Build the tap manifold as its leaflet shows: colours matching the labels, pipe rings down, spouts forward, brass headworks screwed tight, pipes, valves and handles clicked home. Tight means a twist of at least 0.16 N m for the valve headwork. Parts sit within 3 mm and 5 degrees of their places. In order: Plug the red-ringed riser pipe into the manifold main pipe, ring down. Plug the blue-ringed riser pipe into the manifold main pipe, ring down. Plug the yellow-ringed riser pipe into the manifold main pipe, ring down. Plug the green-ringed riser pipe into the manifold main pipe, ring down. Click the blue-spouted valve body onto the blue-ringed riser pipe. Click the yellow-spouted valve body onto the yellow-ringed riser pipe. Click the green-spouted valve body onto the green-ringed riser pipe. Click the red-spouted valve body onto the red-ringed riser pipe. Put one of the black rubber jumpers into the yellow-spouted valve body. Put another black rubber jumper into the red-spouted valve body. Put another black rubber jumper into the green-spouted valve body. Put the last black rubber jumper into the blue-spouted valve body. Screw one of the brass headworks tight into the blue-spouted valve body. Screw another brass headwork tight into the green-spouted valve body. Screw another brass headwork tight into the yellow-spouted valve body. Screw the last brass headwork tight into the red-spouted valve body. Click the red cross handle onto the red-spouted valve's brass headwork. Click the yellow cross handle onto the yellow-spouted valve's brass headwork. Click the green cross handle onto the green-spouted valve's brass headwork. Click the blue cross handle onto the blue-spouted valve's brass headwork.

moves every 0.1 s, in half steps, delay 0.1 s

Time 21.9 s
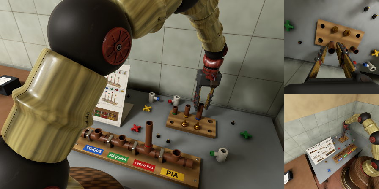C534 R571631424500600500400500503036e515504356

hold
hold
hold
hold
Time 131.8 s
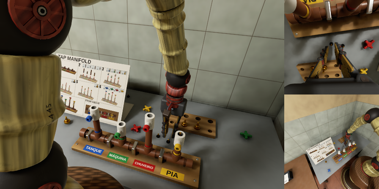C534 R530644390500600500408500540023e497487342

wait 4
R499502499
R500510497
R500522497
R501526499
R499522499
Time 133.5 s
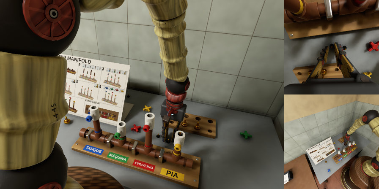C534 R531650390500600500408500540022e499492345

hold
hold
hold
hold
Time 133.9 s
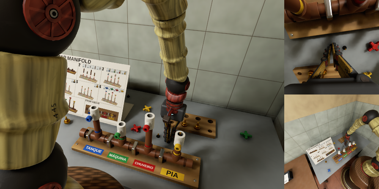C534 R531650390500600500408500540005e499492345

hold
hold
hold
hold
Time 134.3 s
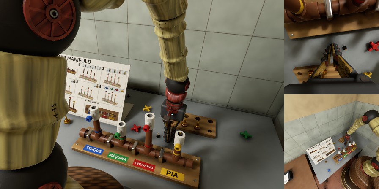C534 R531650390500600500408500540004e499492345

R499492499
R499484499
R497464497
R494442495
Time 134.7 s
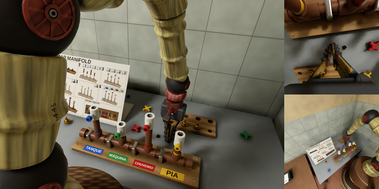C534 R531649390500600500408500540004e498490344

R488418492500498500500
R482402487500496500500
R477392481500494500500
R471388476499494501500
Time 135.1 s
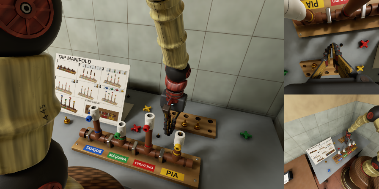C534 R528632388501600501408500539004e490477334

R465388473499496501500
R462390470499496501500
R459394468499494501500
R458394466499494501500
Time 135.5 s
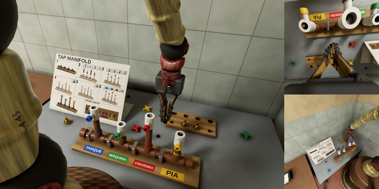C534 R521609383501600501406500535004e478464318

R453400465497494503500
R452408464
R453428462499496501500
R456450465
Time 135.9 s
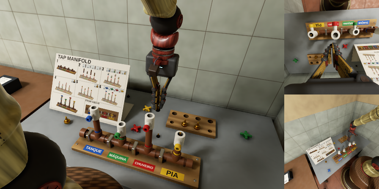C534 R512590376500600501405500532004e467457303

R469484474
R487512488
R497522497
R500514500
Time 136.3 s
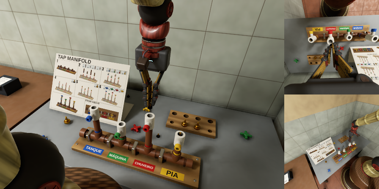C534 R506589371500600500405500531004e465456300

R500502497500500500500
hold
hold
hold
